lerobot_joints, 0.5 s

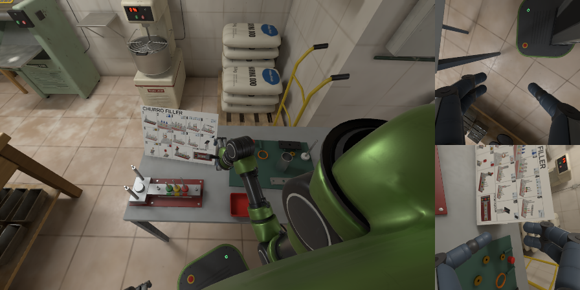R joints 8 -11 130 15 -105 15, 500 -243 1056, 80 -5 -60, 54 -39 75, 47, tips 0 -32 129, 12 31 131, -12 31 130. L joints -5 -51 133 0 -106 0, 138 216 898, 27 -2 -96, -96 7 -27, 70, tips 0 44 145, 12 -43 147, -12 -43 147. Torso joints 740. Base. Head -28 54. Camera 95 -34 1736, 51 -27 -81, -47 -88 0
{"right_j1.pos": 8.0, "right_j2.pos": -10.9, "right_j3.pos": 130.4, "right_j4.pos": 14.9, "right_j5.pos": -105.0, "right_j6.pos": 15.4, "right_grip.pos": 37, "right_thumb_x.pos": 0.0, "right_thumb_y.pos": -32.4, "right_thumb_z.pos": 129.4, "right_index_x.pos": 11.5, "right_index_y.pos": 31.2, "right_index_z.pos": 130.7, "right_middle_x.pos": -11.5, "right_middle_y.pos": 31.4, "right_middle_z.pos": 130.3, "left_j1.pos": -4.8, "left_j2.pos": -51.1, "left_j3.pos": 133.0, "left_j4.pos": 0.2, "left_j5.pos": -106.0, "left_j6.pos": 0.4, "left_grip.pos": 55, "left_thumb_x.pos": 0.0, "left_thumb_y.pos": 43.9, "left_thumb_z.pos": 145.3, "left_index_x.pos": 11.5, "left_index_y.pos": -42.9, "left_index_z.pos": 146.5, "left_middle_x.pos": -11.5, "left_middle_y.pos": -42.9, "left_middle_z.pos": 146.5, "t1.pos": 740.4, "forward.pos": 0.0, "left.pos": 0.0, "turn_left.pos": 0.0, "pan.pos": -27.9, "tilt.pos": 54.4}

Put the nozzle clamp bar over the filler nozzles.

{"right_j1.pos": 14.7, "right_j2.pos": -11.2, "right_j3.pos": 129.9, "right_j4.pos": 24.4, "right_j5.pos": -102.7, "right_j6.pos": 27.9, "right_grip.pos": 37, "right_thumb_x.pos": 0.0, "right_thumb_y.pos": -32.8, "right_thumb_z.pos": 129.6, "right_index_x.pos": 11.5, "right_index_y.pos": 31.1, "right_index_z.pos": 130.9, "right_middle_x.pos": -11.5, "right_middle_y.pos": 31.7, "right_middle_z.pos": 130.3, "left_j1.pos": -4.7, "left_j2.pos": -51.1, "left_j3.pos": 133.0, "left_j4.pos": 0.1, "left_j5.pos": -106.0, "left_j6.pos": 0.4, "left_grip.pos": 56, "left_thumb_x.pos": 0.0, "left_thumb_y.pos": 43.7, "left_thumb_z.pos": 145.3, "left_index_x.pos": 11.5, "left_index_y.pos": -43.3, "left_index_z.pos": 146.5, "left_middle_x.pos": -11.5, "left_middle_y.pos": -43.3, "left_middle_z.pos": 146.5, "t1.pos": 740.4, "forward.pos": 0.0, "left.pos": 0.1, "turn_left.pos": 0.0, "pan.pos": -27.9, "tilt.pos": 54.4}
